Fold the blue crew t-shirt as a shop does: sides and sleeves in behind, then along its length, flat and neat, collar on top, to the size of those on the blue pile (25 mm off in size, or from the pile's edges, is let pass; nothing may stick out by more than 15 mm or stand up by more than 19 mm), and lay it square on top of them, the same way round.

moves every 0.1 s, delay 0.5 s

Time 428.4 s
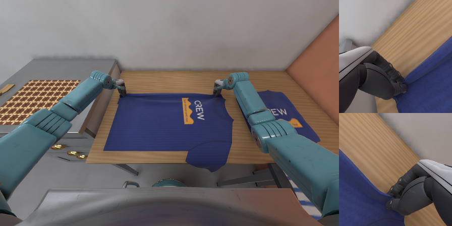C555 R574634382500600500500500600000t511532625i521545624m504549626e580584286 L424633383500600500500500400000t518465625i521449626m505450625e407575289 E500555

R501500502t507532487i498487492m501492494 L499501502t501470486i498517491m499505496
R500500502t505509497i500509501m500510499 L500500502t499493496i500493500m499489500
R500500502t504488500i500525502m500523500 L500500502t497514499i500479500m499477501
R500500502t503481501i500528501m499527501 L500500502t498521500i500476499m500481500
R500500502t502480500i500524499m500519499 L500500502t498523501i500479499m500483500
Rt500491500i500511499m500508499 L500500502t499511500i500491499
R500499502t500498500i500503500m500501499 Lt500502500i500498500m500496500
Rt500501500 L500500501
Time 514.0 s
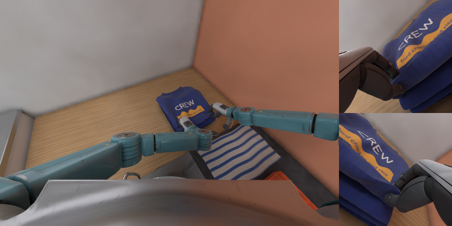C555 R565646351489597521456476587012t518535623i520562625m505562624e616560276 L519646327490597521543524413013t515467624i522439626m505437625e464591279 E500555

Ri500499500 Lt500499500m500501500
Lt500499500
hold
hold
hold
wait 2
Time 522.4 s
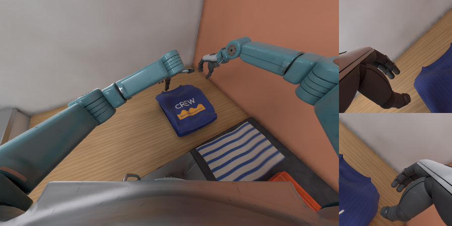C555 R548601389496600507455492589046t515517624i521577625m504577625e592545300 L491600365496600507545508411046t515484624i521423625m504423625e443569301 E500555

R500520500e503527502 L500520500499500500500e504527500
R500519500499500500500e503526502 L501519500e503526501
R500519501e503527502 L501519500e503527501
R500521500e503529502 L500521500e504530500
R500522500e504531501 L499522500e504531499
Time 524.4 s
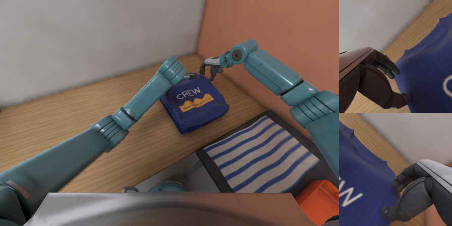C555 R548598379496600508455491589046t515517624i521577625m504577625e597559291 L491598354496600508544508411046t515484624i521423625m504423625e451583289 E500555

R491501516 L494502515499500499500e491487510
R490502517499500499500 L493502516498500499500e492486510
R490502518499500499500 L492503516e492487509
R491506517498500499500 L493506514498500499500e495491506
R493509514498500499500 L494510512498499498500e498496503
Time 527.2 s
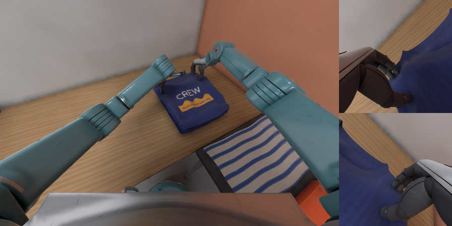C555 R539607395499600502455498589046t515516625i521577625m504577625e568554303 L485607368499600502545502411045t515483625i521423625m504423625e445576295 E500555

hold
R500502501 L500502500
R500503501 L500503501t500502499
hold
hold
R500503500t500500501 L500503500t499501500
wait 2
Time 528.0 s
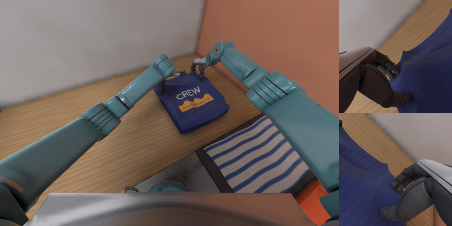C555 R540608395499600502455498589046t515516624i521577625m504577625e567554303 L485608368499600502545502411045t515483625i521423625m504423625e445576295 E500555

L500503500
hold
Lt500501501
hold
Rt500499500
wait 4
Lt499502500
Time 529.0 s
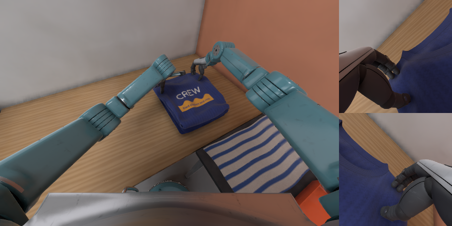C555 R539608395499600502455498589046t515516624i521577625m504577625e567554304 L485608368499600502545502411046t515484624i521423625m504423625e445576295 E500555

hold
Rt500499499
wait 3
Rt500500501
hold
hold
R500503501499500500500t500502500i500497500m500497500 Lt500498500i500503500m500503500
R500504500499500499500t500505500i500495500m500495500 L500504500t500495500i500505500m500505500
R500504500498500499500i500495500m500495500 L500504501499500500500i500505500m500505500
R501504500498501499500i500495500m500495500 L500504501498500500500t500495500i500505500m500505500
R500504500497501498500t500504500i500495500m500495500 L499504501498500500500i500505500m500505500
R500504501497500498500t500504500i500495500m500495500 L499504501499500499500t500495500i500506500m500505500
R500503500498500499500t500504500i500495500m500495500 L499504501499500499500t500495500i500506500m500505500
R499503500499500499500t500505500i500495500m500495500 Lt500494500i500507500m500505500
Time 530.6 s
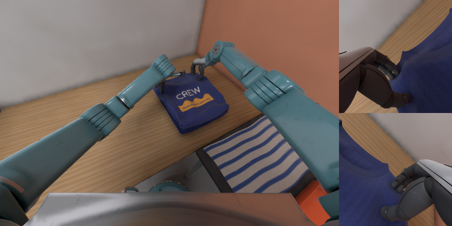C555 R539608394500600501455499589041t515518624i521574625m504574625e565553304 L485608368499600501545502411041t515482624i521426626m504426625e445576295 E500555

Rt501505500i500495500m500495500 L501503501t501494500i500507500m500505500
Rt501506500i500495500m500495500 Lt501493499i500508499m500506499
R500503501t501506500i500495500m500495500 L500503500t501492500i500509499m500506500
Rt501507500i500495500m500495500 Li500508499m500506500
Rt501502500i500494500m500494500 Lt501498500i500508500m500505500
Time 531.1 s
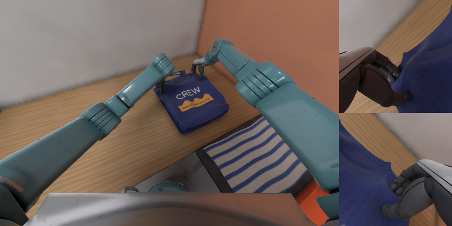C555 R540608394502600496456505590030t514521624i521566625m504566625e557548305 L485608368501600498545498411032t515480625i521432626m504433626e446575296 E500555

Ri500494500m500494500 Li499508499m500507499
Ri500494499m500494499 Li499503499m500507499
Ri500493499m500493499 Lm500507499
Rt501503499m500494499 L500503500m500507499
Ri500495499m500494499 Lm500507499
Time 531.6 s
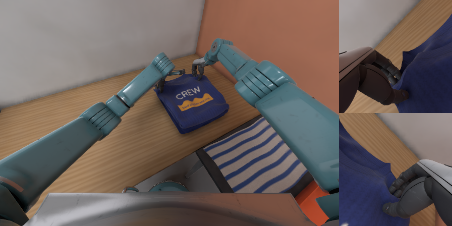C555 R540608394503600495456505590020t514524625i521559626m504559626e557548305 L485608368501600498545498411021t514476625i522440626m504440626e445575296 E500555

R500502501t501506499m500496499 Lt501487498i500508498m500504498
Rt502520496i499492497m501495497 Lt502472492i499517494m501508495
R500503500t504533489i498484492m501491494 Lt504461485i498524489m501513492
Rt505541483i497478488m501487493 Lt504463483i498522488m501513493
R500503501
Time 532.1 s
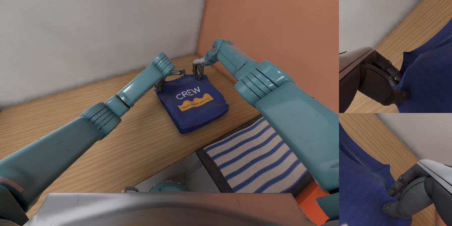C555 R540608394503600496456505590014t514523625i521551625m504552626e557548305 L485608368501600499545498411019t515478625i521442626m504446627e445575296 E500555

Li497521489m502512494
Rt505538483i497478488m499487493 Lt504466484i497522489m502513494
Ri497477488
Rt505539482i497477487m499486492 Lt504465484i497523489m501514493
R500504500i497476487m499486493 Lt504464483i497523488
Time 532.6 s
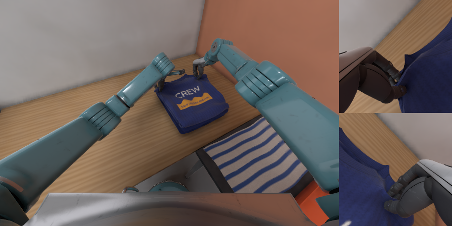C555 R540608394503600495456505589004t515530624i521547624m505549625e557548305 L485608368501600498545498411002t516467623i522450624m503449624e445575296 E500555

Rt505540482m500486493 Lt504463483i497524488m501514493
Rt505541482 Lt504462482i497524487m502514492
Rm501486492 Lm503514492
Rt505542481i497477487 Lt504461482i497524487
Lm502515492
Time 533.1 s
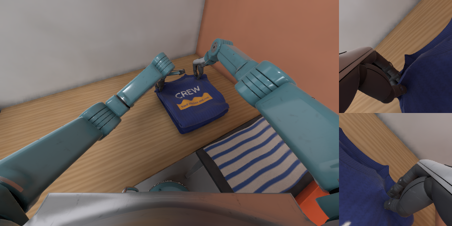C555 R540608394503600496456505590003t515529624i521546624m505548625e557549305 L485608368501600499545498411002t516467624i521451625m504450625e445575296 E500555

Re490495500
Lt504460481i497525486
R501502501e501501500 L501502499
R502497501e523511499 L502499498
R503494498501500501500e538516498 L503495496
R503492494e538514495 L504491493
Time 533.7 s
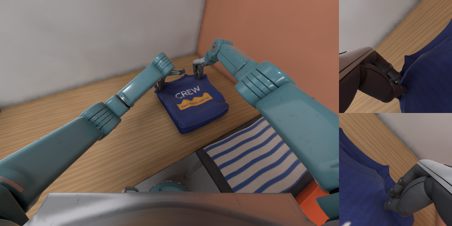C555 R540608394503600496456505589003t515529625i521546624m504548626e556548305 L485608368501600499545498411001t516468624i521451625m504451626e445575296 E500555

R504489492e531510494 L505489491
R505489490501500501500e529507494 L505489489
R506489490e528505493 L506489488501500501500
R507490487501500501500e527505492 L507489486
R507490486 L507490486
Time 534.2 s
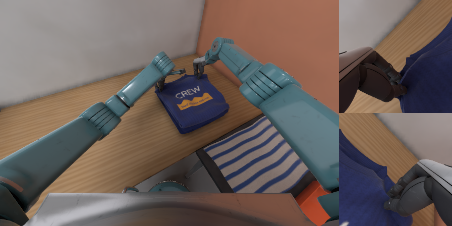C555 R540606393502600496456504590003t515529625i521546624m504548626e567552304 L486606367501600498545498411001t516468625i521451625m504451626e445575295 E500555

R508490487501499501500 L507490486
R507492488 L507492486
R506492489501500501500 L506493487
R505492490 L506493488e498498502
R505493490 L505493489e497495504
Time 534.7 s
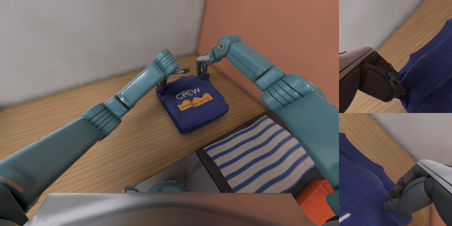C555 R543601387501600498456502590003t515529625i521546624m504548626e581555300 L489600361500600500545500411001t516468625i521451625m504452626e446576295 E500555

R505495492 L504495492e497495503
L502497496
L500499499500500500500
R499500500
hold
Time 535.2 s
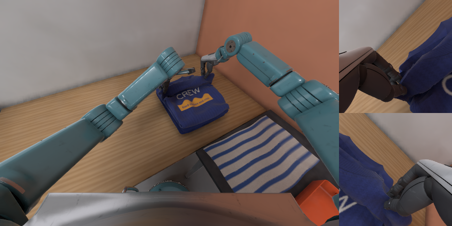C555 R546596381500600500456500590003t515530625i521546624m504548626e591556296 L492596354500600500545500411001t516468625i521451625m504452626e446575295 E500555

hold
hold
R500497500 L500498500e503500497
R500491500501500500500e496497498 L500491500e507497493
R500483500e492493497 L501483499e509491490
